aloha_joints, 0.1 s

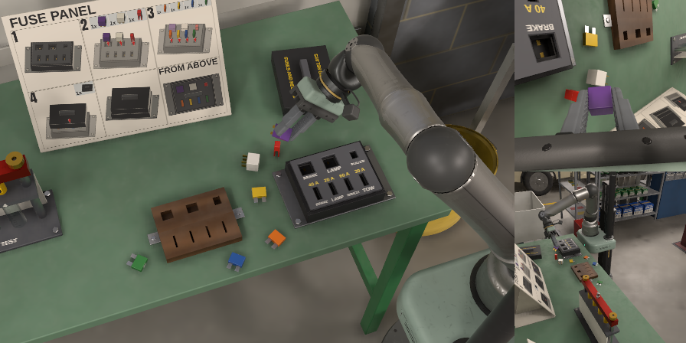R joints 106 -38 112 109 83 83 -23, 450 344 917, -10 71 -70, 8 70 71, 27. Torso joints 375. Camera -322 696 2161, 48 -18 -86, -32 -95 2
[1.858, -0.660, 1.957, 1.896, 1.452, 1.448, -0.395, 0.24, 0.375]

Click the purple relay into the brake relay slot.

[1.796, -0.616, 1.912, 1.992, 1.484, 1.426, -0.031, 0.16, 0.375]
